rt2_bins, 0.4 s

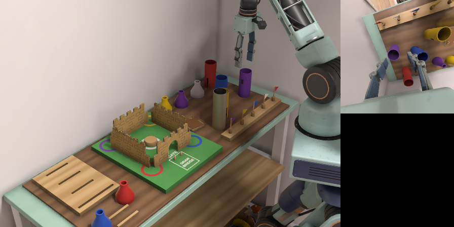R 332 -475 176, 0 0 -100, 42 91 0, 66. Base. Camera 90 1189 986, 26 -80 -54, -95 -30 -2

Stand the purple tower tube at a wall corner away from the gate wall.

0 128 128 128 128 128 128 133 123 117 128
